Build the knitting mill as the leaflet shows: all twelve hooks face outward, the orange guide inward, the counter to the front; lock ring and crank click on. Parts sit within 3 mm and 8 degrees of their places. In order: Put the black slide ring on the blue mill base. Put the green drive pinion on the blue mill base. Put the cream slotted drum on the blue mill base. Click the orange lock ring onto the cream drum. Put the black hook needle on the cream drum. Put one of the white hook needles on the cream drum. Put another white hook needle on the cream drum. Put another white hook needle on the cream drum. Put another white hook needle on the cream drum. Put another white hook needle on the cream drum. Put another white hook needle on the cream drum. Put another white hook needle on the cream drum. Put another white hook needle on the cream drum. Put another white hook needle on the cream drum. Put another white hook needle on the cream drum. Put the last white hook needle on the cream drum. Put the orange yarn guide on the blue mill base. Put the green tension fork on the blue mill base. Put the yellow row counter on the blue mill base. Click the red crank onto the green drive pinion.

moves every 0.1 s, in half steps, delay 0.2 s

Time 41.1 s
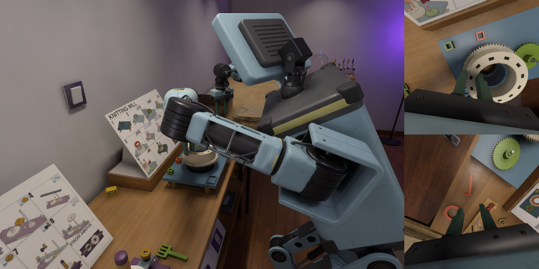C524 R523609548500600501411500455036e598557567 L482623471501600500574499568022e486556395

L500508500
L501508503
L501508503
L500508500
L500506500
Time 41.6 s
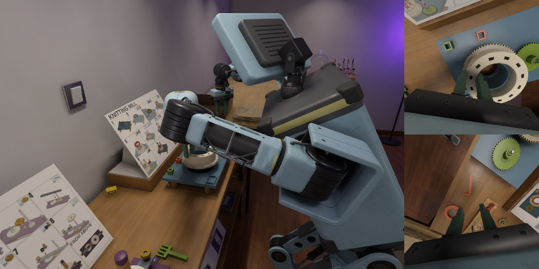C524 R523609548500600501411500455036e598557567 L482626471501600500574499568022e486558395

L500508500
L502508501
L502504501
L500500500
hold
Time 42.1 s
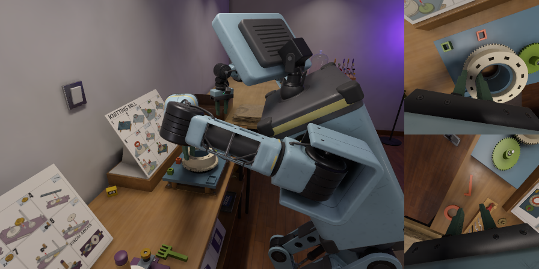C524 R523609548500600501411500455036e598557567 L482629471501600500574499568022e485559395

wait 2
L500496500502500501500
R501500503
R503498507
R505498510502502501500
R506496513502504501500e510496499
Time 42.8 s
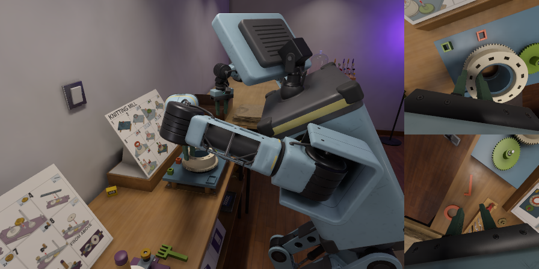C524 R523609548500600501411500455036e598557567 L482629471500600501574500568022e485559395

R508496517502504501500e511492497
R510496522503504499500e513494498
R512496526503504499500e514500500
R514496527502504501500e517500499 L502498501
R515496528503506502500e522500499
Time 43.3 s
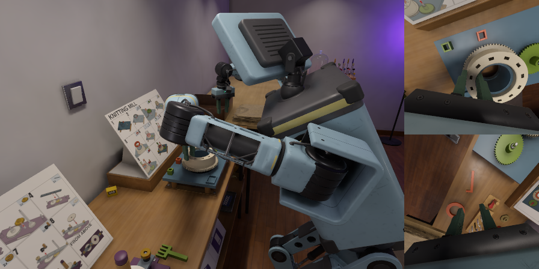C524 R525608553500600502410501457036e601556567 L482629471500600501574500568022e485559395

R516496531503506502500e522502499
R519496533502506501500e524502499
R521498534502508501500e527502498
R523498535502508501500e527504498
R524500536502506501500e527506498
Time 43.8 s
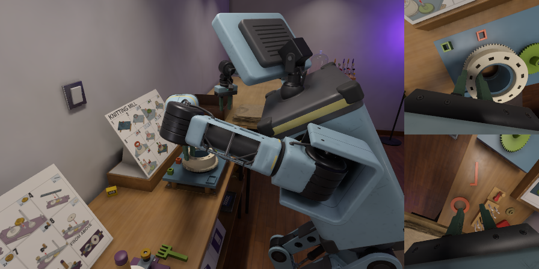C524 R530607561499600504407500462036e607557567 L482629471500600501574500568022e485559395

R524502536502506501500e524508499
R525504535502506501500e524510499
R525506535500506500500e523516500
R525508532499506502500e522514499
R524510529499506502500e522516499
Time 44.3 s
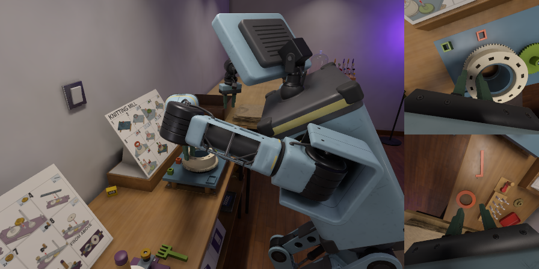C524 R536607570497600505405499468036e615559566 L482629471500600501574500568022e485559395

R523512528499504502500e519520500
R521516527497504501500e516522501
R518516523
R516518519497502501500
R513520517496500500500e511526502
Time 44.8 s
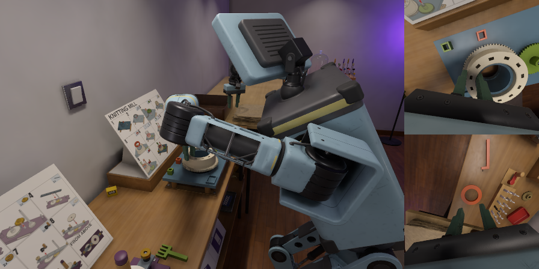C524 R543611579496600504404497473036e621565566 L482629471500600501574500568022e485559395

R510522514496498500500e505530503
R507522511497498501500e505532503
R504522509497498501500e501526503
R499520509497496501500e495522504 L500496500501500498500
R497522505496494500500e492522505
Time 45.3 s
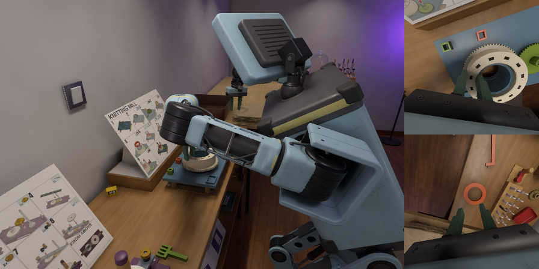C524 R546616583496600500404496473036e623572567 L482629471500600501574500568022e485559395

R493518503497494501500e491520506
R493518503498494499500e492518505
R491514504498494499500e487516506
R489514503498494499500e485514505
R488512500501492498500
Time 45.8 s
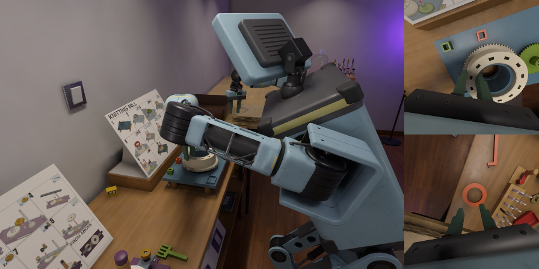C524 R545621584496600497405495468036e621577568 L482629471500600501574500568022e485559395

R488510500501492498500
R487508502501492498500
R486506500501492498500
R487504502503494499500
R488502500503494499500
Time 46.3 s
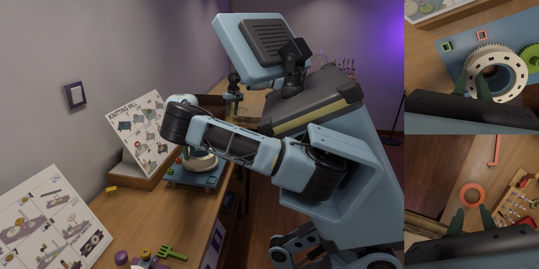C524 R542625585497600496408496462036e617581569 L482629471500600501574500568022e485559395

R490502501503494499500e488500504
R490502501503494499500
R492500502503494499500
R492500502
R492498502501496498500e491498504
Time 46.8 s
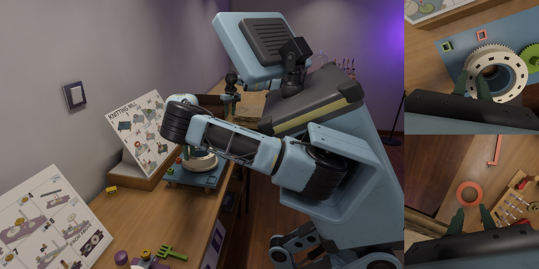C524 R538625585498600498410498456036e613583570 L482629471500600501574500568022e485559395

R494498501501496498500
R496496502503498499500
R497500501503498499500
hold
Re497490501
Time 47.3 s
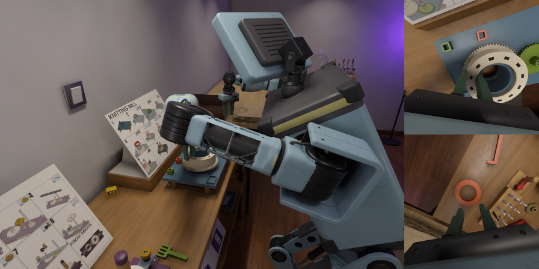C524 R537625586500600500412500453036e611583570 L482629471500600501574500568022e485559395

Re499486502
Re499488502
Re499490502
Re499490502
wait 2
R500500500500500500540 L500500500500500500512
R500500500500500500540
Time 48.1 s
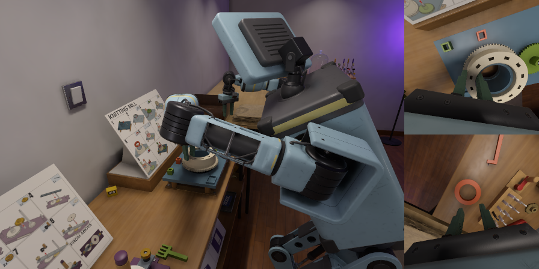C524 R536625586500600500412500452036e611583570 L482629471500600501574500568022e485559395

R500500500500500500540
R500500500500500500540
R500500500500500500537
hold
hold
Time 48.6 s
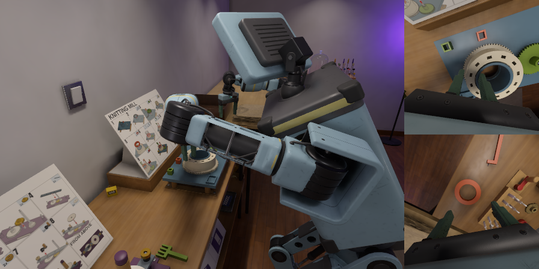C524 R536625586500600500412500452095e611583570 L482629471500600501574500568034e485559395

hold
L500496496
R500502500 L498480485
R500514500 L491466469
R500546500 L483466440
